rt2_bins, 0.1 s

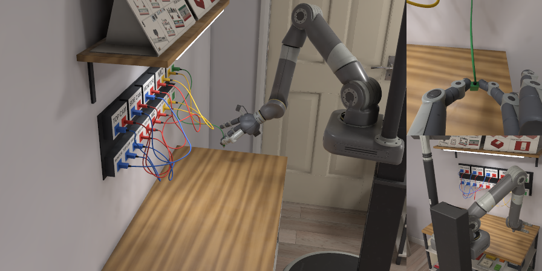R 612 -42 901, 75 25 -61, 26 -96 -7, 13, tips 0 -18 175, 30 107 171, 0 18 177, -30 95 177. Base. Camera -7 1846 1852, 32 -85 -42, -93 -36 1

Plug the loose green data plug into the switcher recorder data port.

0 133 124 132 130 111 131 255 128 128 128 128 128 128 128 128 128 128 128 128 128 128 128
